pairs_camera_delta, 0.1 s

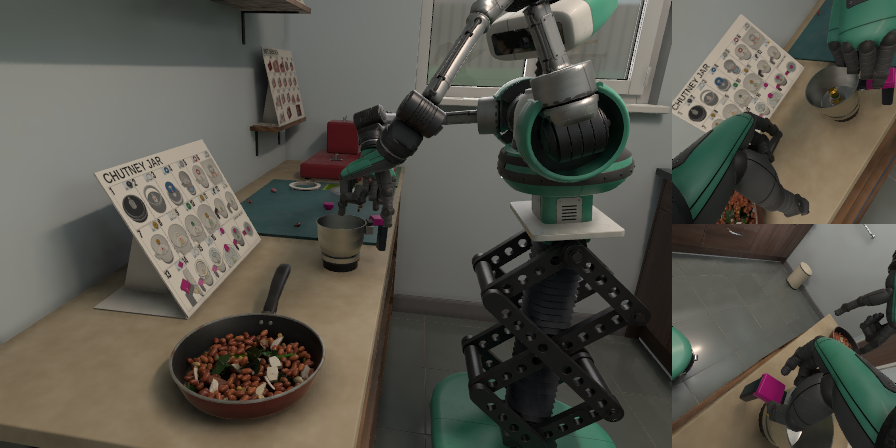R 102 -35 1079, -9 95 30, 23 31 -92, 24, tips 15 20 124, 15 74 125, 6 44 73, -10 40 65, -22 39 59. L 53 -18 878, -4 95 31, 82 21 -54, 60, tips 15 4 124, 15 -98 125, 7 -43 74, -10 -40 66, -21 -40 60. Base. Camera 1244, 3 -95 -32

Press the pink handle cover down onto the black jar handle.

R: position x=+1 y=-4 z=-1 rotation rx=+0.1 ry=+0.0 rz=-0.1 thumb thumb_x=+0 thumb_y=+0 thumb_z=+0 index index_x=+0 index_y=-1 index_z=+0 middle middle_x=-1 middle_y=+0 middle_z=+1 ring ring_x=+0 ring_y=+0 ring_z=+1 little little_x=+0 little_y=+0 little_z=+0 | L: position x=+0 y=+0 z=+0 rotation rx=-0.1 ry=-0.1 rz=+0.0 grip=-1 thumb thumb_x=+0 thumb_y=+1 thumb_z=+0 middle middle_x=+0 middle_y=+0 middle_z=+0 ring ring_x=+0 ring_y=+0 ring_z=+0 little little_x=-1 little_y=+0 little_z=-1 | base forward=+0 left=+0 turn_left=+0.0
